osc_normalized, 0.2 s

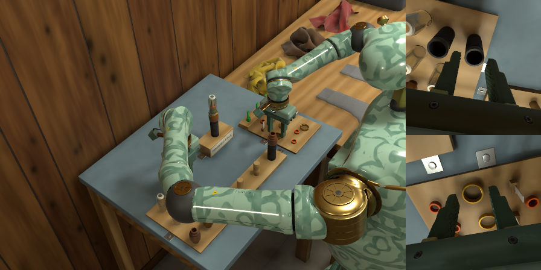R 462 -186 29, 0 -1 -100, 100 0 0, 40. L 550 183 94, 0 0 -100, -2 -100 0, 34. Base. Camera -116 784 1097, 50 -52 -69, -77 -63 -8

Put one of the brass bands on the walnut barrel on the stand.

[-0.007, -0.006, -0.056, 0.014, -0.002, 0.000, 0.27, 0.000, 0.000, 0.000, 0.000, 0.000, 0.000, 0.39, 0.000, 0.000, 0.000]
